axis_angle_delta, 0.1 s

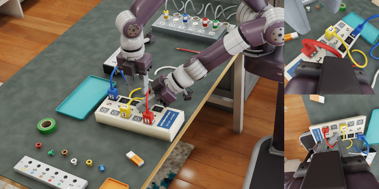R 352 -489 172, 2 0 -100, -10 -100 -1, 36. L 321 -503 63, 38 -74 -56, -89 -46 1, 0. Camera 1371 26 1077, -69 -34 -63, -36 93 -11

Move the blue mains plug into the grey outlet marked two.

right position: -2.1 -4.5 0.4; rotation: -0.31 -0.95 0.02 1.1; gripper: 3.8
left position: -0.5 -0.3 -2.7; rotation: 0.90 0.42 -0.09 2.9; gripper: 0.0
